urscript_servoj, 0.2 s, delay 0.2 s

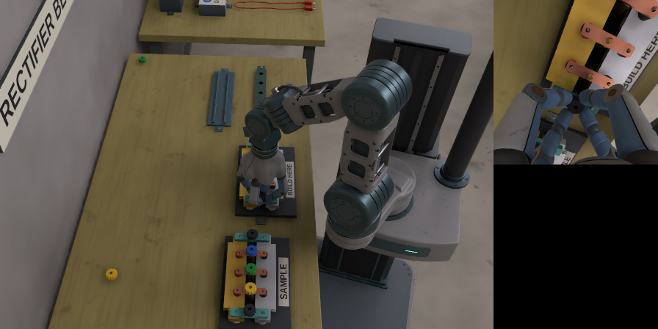R joints 20 89 -4 141 0 44 166, 137 -285 66, 0 0 -100, 10 100 0, 21, tips 0 -20 157, 20 0 158, 0 20 157, -20 0 157. Torso joints 582. Base. Camera 959 -83 1122, -64 -19 -75, -29 96 1
servoj([0.3566, 1.5524, -0.0784, 2.4528, -0.0032, 0.7654, 2.9020])
rq_move(222)
set_thumb([0.000, -0.020, 0.157])
set_index([0.020, 0.000, 0.158])
set_middle([0.000, 0.020, 0.157])
set_ring([-0.020, 0.000, 0.157])
set_torso([0.582])
set_base([0.000, 0.000, 0.0000])

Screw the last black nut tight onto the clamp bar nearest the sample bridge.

servoj([0.3581, 1.5500, -0.0950, 2.4438, -0.0031, 0.7924, 2.5900])
rq_move(208)
set_thumb([0.000, -0.025, 0.157])
set_index([0.025, 0.000, 0.158])
set_middle([0.000, 0.025, 0.157])
set_ring([-0.025, 0.000, 0.158])
set_base([0.000, 0.000, -0.0003])
